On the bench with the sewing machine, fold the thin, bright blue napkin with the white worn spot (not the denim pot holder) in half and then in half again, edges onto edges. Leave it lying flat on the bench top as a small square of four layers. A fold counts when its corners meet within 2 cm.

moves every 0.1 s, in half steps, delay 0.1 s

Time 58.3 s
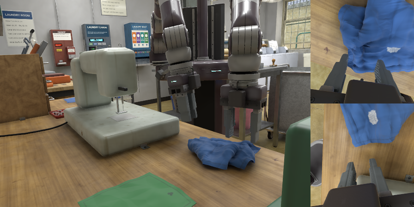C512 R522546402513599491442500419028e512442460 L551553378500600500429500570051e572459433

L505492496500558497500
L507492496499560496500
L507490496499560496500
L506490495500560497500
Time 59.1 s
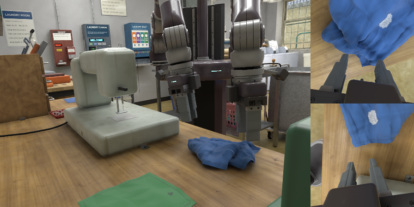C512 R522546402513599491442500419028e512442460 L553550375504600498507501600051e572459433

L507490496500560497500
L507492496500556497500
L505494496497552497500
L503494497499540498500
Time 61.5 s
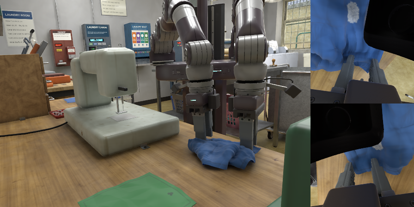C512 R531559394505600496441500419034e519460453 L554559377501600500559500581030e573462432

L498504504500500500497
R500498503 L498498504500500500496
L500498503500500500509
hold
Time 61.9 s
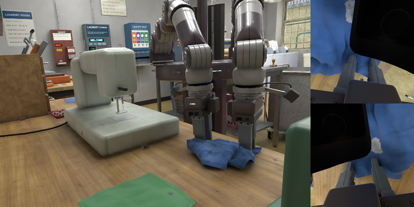C512 R531561394505600495441499419034e519462452 L554561377501600499559500581028e573464432

hold
hold
R500500503 L500498503
R500502503 L500502503
R498506501 L500506503
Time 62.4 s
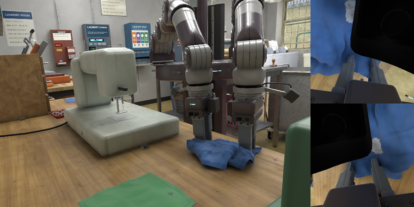C512 R531561394505600495441499419034e519462452 L554561377501600500559500581029e573464432

R500506500 L500506503
R500506503 L500504503
hold
hold
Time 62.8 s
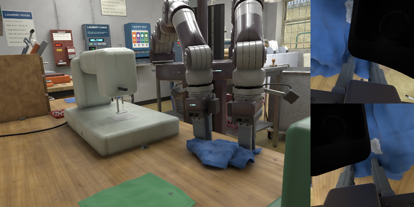C512 R531561394505600495441499419034e519463452 L554562377501600499559500581029e573464432

R500506503500500500496 L500506503500500500496
hold
R500506503502500499496 L500506503500500500496
R498506501502500499496
R498506501500500500496 L500506503500500500496
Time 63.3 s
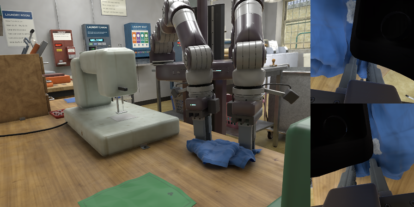C512 R531561394505600495441499419028e519463452 L554562377501600499559500581022e573465432

R500506503500500500496
L501506502500498500496
R500506503500500500496
L500506503500500500496
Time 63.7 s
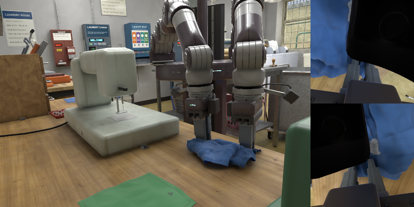C512 R531561394505600495441499419022e519463452 L554562377501600499559500581014e573465432

R500506503500500500496
L500506503500500500497
R500506503502500499496
L500506503500500500497
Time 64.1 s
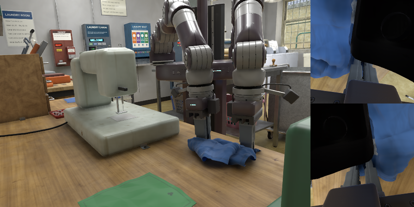C512 R531561394505600495441499419015e519463452 L554562377501600499559500581007e573465432

R500506503499500498497
hold
R500506503500500500497
hold
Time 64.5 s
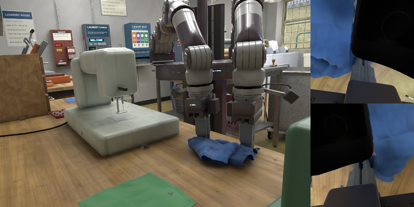C512 R531561394505600495441499419006e519463452 L554562377501600499559500581002e573465432

hold
R500494503 L500494503
R498476501 L500474503
R500448500497498500500 L500446500497498503500
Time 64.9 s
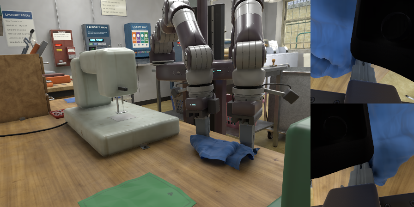C512 R531561394505600496441499419002e519463452 L554561377501600499559500581002e573464432

R498424504 L500422503494498502500
R501410507496500501500 L502410506494500502500
R499410508494500502500 L504410507494500502500
R499412508491500502500 L505412506493500504500
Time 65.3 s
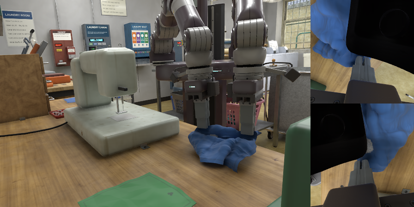C512 R530550394505600494442498419002e519452456 L554550377500600496558503581002e574452435

R502412509493500501500 L507410505493500504500
R502412509493500501500 L506412508493500504500
R500414510494500502500 L506414508494500502500
R500426510494500502500 L505424506494500502500
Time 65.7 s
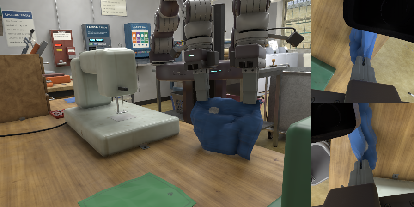C512 R531529395504599487442492419002e519438463 L555529378497599490558510581002e577439442

R501444507496500501500 L504440505497500503500
R501464504 L503464503498500501500
R500484503 L501484502
hold
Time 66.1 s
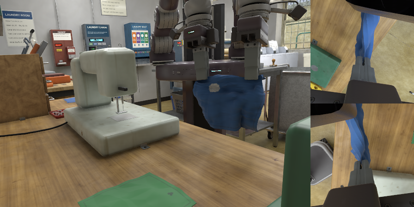C512 R531516396503599484442489419002e518431468 L556516379495599487558513581002e579432447

hold
hold
hold
hold
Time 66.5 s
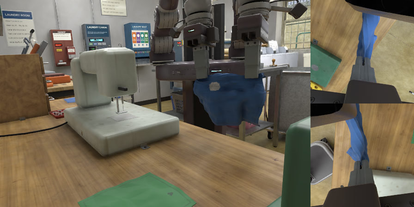C512 R531516396503599484442489419002e518431468 L556516379495599487558513581002e579431447

hold
hold
hold
hold
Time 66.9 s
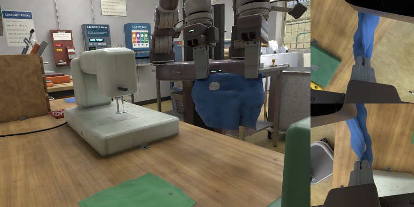C512 R531516396503599484442489419002e518431468 L556516379495599487558513581002e579431447

hold
hold
hold
hold
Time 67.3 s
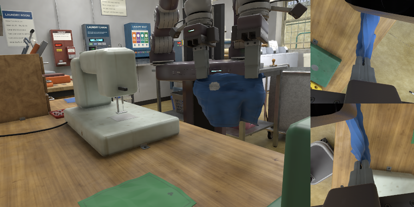C512 R531516396503599484442489419002e518431468 L556516379495599487558513581002e579431447

hold
hold
hold
hold
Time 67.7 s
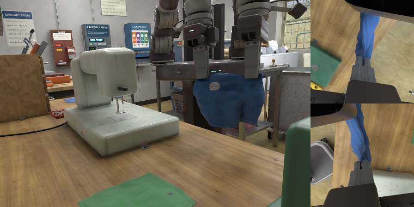C512 R531516396503599484442489419002e518431468 L556516379495599487558513581002e579431447

hold
hold
hold
hold
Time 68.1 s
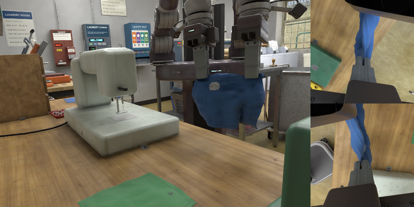C512 R531516396503599484442489419002e518431468 L556516379495599487558513581002e579431447

hold
hold
hold
hold
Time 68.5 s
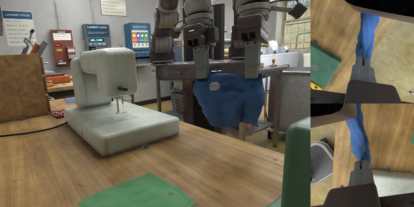C512 R531516396503599484442489419002e518431468 L556516379495599487558513581002e579431447

hold
hold
hold
hold
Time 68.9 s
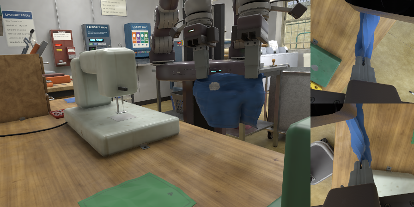C512 R531516396503599484442489419002e518431468 L556516379495599487558513581002e579431447

hold
hold
hold
hold
